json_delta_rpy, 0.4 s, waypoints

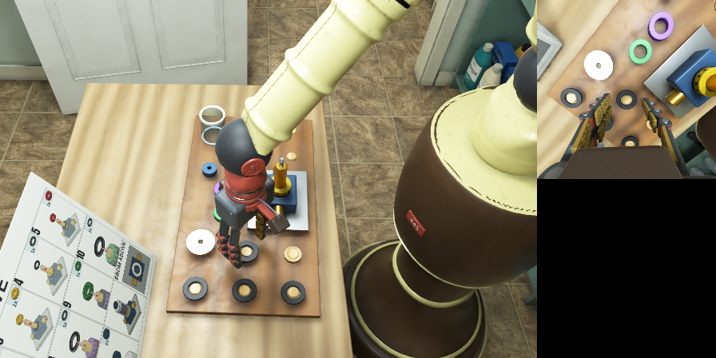R 599 -44 58, -1 0 -100, -94 -34 1, 61. Camera 777 374 864, -28 -53 -80, -91 42 4

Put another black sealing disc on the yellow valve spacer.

{"arm": {"position": {"x": 0.1, "y": 0.0, "z": -18.3}, "rotation": {"roll": 0.0, "pitch": 0.1, "yaw": 0.0}, "grip": 0.27}}
